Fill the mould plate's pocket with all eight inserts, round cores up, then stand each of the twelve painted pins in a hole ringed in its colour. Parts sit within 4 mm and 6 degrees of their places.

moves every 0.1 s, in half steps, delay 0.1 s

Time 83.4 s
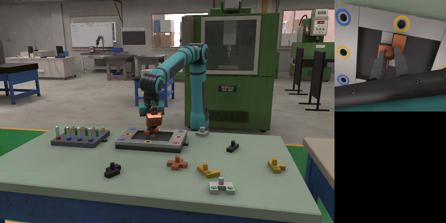C515 R480606567495596526598499520016

R502514500
R500514500
R502510500
R502504500
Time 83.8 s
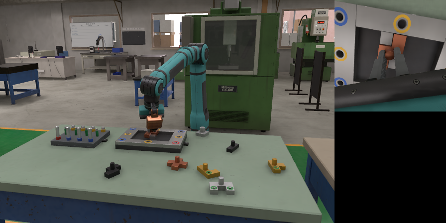C515 R480610567495596526598499520016

R502500500
hold
hold
R500488502
R500476502
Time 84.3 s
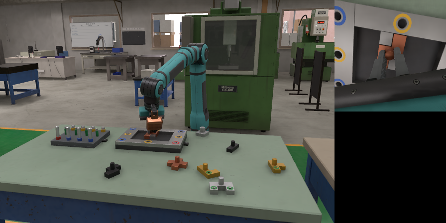C515 R480611567495596527598499520016

R502454502
R502438500494500501500
R502438500482500498500
R502450502473500494500
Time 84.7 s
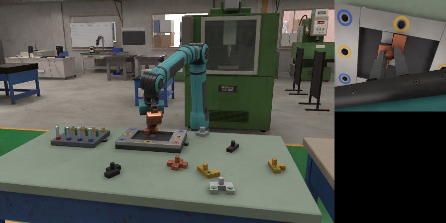C515 R480603567495597524598500520016

R502474502467500493500
R500492502469500493500
R500504502474500497500
R500506502482500496500
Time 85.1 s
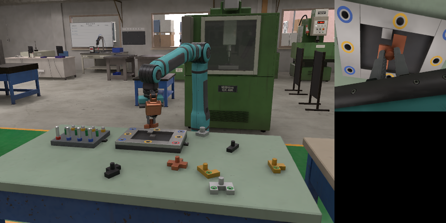C515 R480599567499600506598500520016

hold
R502500500496500499500
R502498500
hold
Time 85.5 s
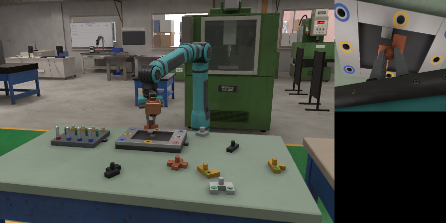C515 R480601567500600500598500520016

hold
R502498502500500500517
hold
hold
hold
